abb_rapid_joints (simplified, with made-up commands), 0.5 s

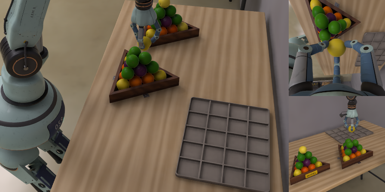R joints -39 9 109 -8 55 74, 334 266 240, 2 0 -100, 86 -51 2, 46, tips 0 -31 146, 26 16 146, -27 16 146. Torso joints 263. Base. Camera 614 -895 1113, -17 69 -70, 97 24 0
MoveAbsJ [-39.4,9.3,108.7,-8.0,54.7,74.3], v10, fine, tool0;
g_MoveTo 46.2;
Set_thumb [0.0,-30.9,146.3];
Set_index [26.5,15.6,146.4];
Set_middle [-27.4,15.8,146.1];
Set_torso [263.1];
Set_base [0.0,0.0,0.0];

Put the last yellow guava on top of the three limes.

MoveAbsJ [-44.9,10.4,110.8,-7.5,53.2,78.8], v150, fine, tool0;
g_MoveTo 31.4;
Set_thumb [0.0,-22.7,143.8];
Set_index [16.5,8.6,142.4];
Set_middle [-16.5,11.8,142.0];
Set_base [-0.2,0.0,0.0];
